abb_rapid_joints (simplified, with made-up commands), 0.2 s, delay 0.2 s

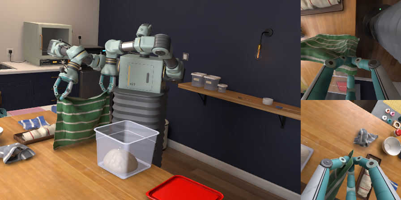R joints 113 44 -103 104 -133 98 -28, 597 -265 1178, 49 -15 -86, -49 -86 -13, 1, tips 0 -12 145, 6 3 144, -5 4 143. L joints 122 -4 -94 104 -97 94 -105, 354 -115 1179, 15 -1 -99, -99 2 -15, 0, tips 0 8 144, 6 -1 143, -8 -5 144. Torso joints 445. Base. Camera 1901 460 1579, -95 -20 -25, -23 97 9
T_ROB_R: MoveAbsJ [113.5,43.8,-103.0,103.7,-133.0,98.1,-28.4], v10, fine, tool0;
T_ROB_R: g_MoveTo 0.7;
T_ROB_R: Set_thumb [0.0,-11.8,145.0];
T_ROB_R: Set_index [5.8,3.5,143.8];
T_ROB_R: Set_middle [-5.4,3.6,143.4];
T_ROB_L: MoveAbsJ [122.4,-3.6,-94.4,104.1,-96.7,93.5,-104.5], v10, fine, tool0;
T_ROB_L: g_MoveTo 0.2;
T_ROB_L: Set_thumb [0.0,8.4,144.1];
T_ROB_L: Set_index [6.3,-0.5,143.2];
T_ROB_L: Set_middle [-8.3,-4.7,144.0];
Set_torso [444.8];
Set_base [0.0,0.0,0.0];

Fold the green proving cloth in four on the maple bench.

T_ROB_R: MoveAbsJ [111.4,40.9,-102.8,101.7,-133.9,97.1,-26.5], v60, fine, tool0;
T_ROB_R: g_MoveTo 0.0;
T_ROB_R: Set_thumb [0.0,-2.5,140.4];
T_ROB_R: Set_index [-4.7,-2.3,137.2];
T_ROB_R: Set_middle [4.5,-2.3,137.3];
T_ROB_L: MoveAbsJ [122.4,-2.5,-96.9,105.8,-98.2,93.5,-104.9], v60, fine, tool0;
T_ROB_L: g_MoveTo 0.0;
T_ROB_L: Set_thumb [0.0,0.9,140.0];
T_ROB_L: Set_index [-4.6,2.7,137.0];
T_ROB_L: Set_middle [3.7,2.3,136.9];
Set_base [-0.2,0.0,0.0];
